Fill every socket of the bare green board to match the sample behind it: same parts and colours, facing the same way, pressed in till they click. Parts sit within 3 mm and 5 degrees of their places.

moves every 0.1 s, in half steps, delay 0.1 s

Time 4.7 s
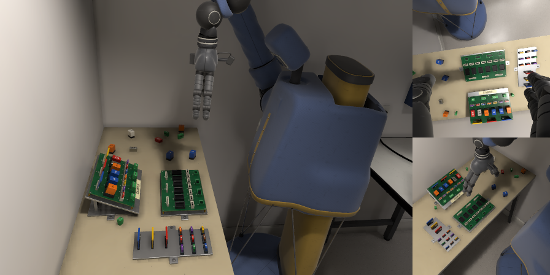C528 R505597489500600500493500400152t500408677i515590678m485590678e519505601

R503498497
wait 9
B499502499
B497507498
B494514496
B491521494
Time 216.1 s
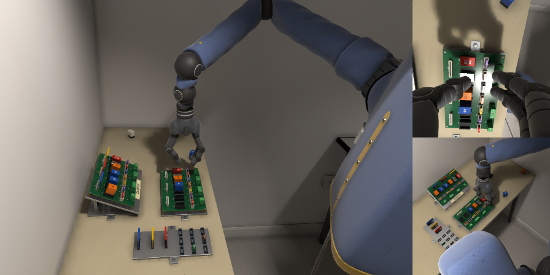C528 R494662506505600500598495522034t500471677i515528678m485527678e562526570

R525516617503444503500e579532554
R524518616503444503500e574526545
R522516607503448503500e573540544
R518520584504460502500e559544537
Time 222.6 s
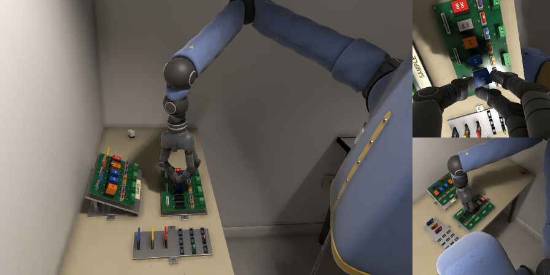C528 R490660469509600502597492479008t500481676i515523679m485500674e538529551

R501542492
R503520497
hold
hold
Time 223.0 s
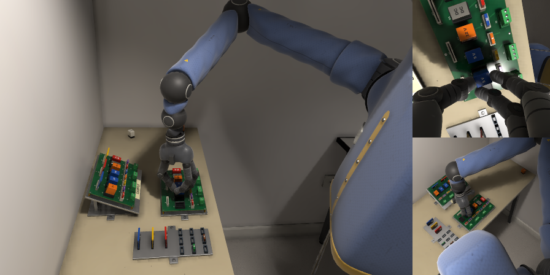C528 R490667467509600501597492476008t500481676i515523679m485500674e534536548

hold
R500502500499502498500
R500510500499504498500
R500514500
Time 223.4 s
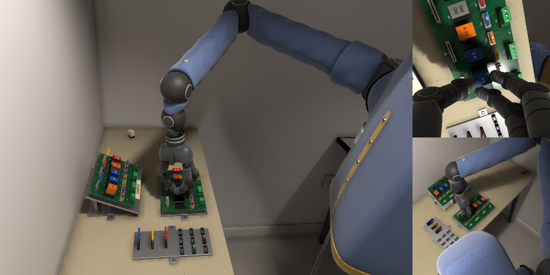C528 R490668467509600501597491476008t500481676i515523679m485500674e534536549

R500512497e497506500
R500504497
hold
hold
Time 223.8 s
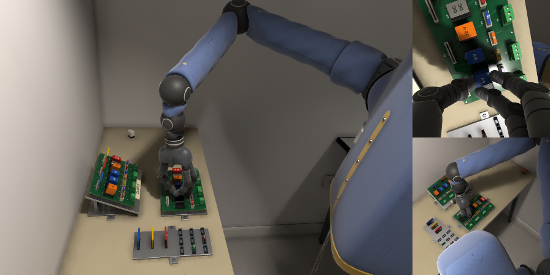C528 R490670467509600501596491475008t500481676i515523679m485499674e533537548

R503502497t500518492i500477491m500493496
R502504499t500526488i500471488m500487493
R500506497m500488493
Ri500470487m500491495
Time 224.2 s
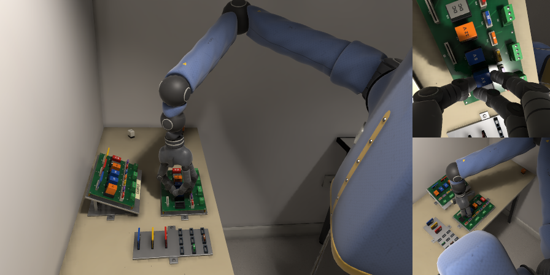C528 R489670468509600501596491475005t500482675i515523678m485496672e533537548

Rt500525488i500469487
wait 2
R503506497
R503510497
R503512497
R503514497
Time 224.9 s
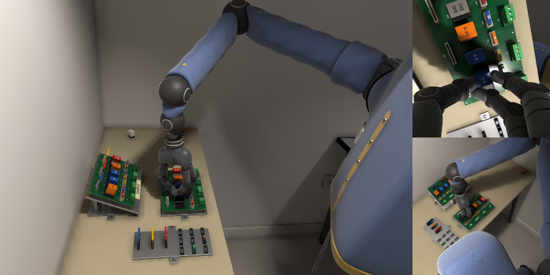C528 R489671468509600501596491475004t500482675i515523678m485495672e533538548

hold
Ri500468486m500493496
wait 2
R505512496
R505516496
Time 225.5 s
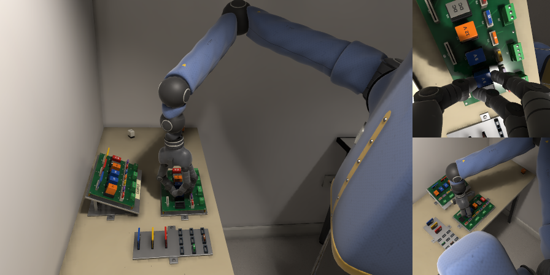C528 R489671468509600501596491475004t500483675i515523678m485495672e533538548

R503518497t500526487i500472490m500492495
R503520497
hold
hold
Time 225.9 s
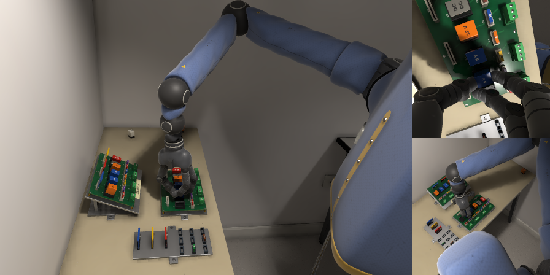C528 R489672468509600501596491475004t500483674i515524678m485495672e532539548

R506508498t500519491i500478493m500494497
R507502496t500507497i500492498m500498499
R507500496t500499500i500501500m500501500
R506498498t500498500i500502500m500502500
R505486496t500498500i500503500m500504500
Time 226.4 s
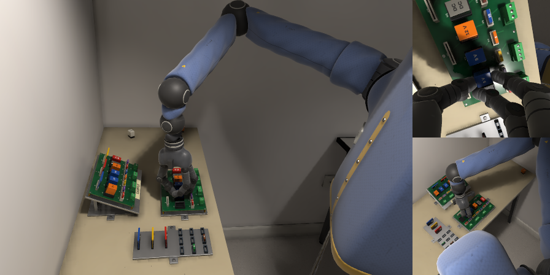C528 R489672467509600501596491475007t500481675i515525678m485495672e533539548

R505476496t500497500i500504500m500505501
R505476496t500494501i500504500m500521504
R503488497t500493501i500501500m500524505
Rt500496501i500497499
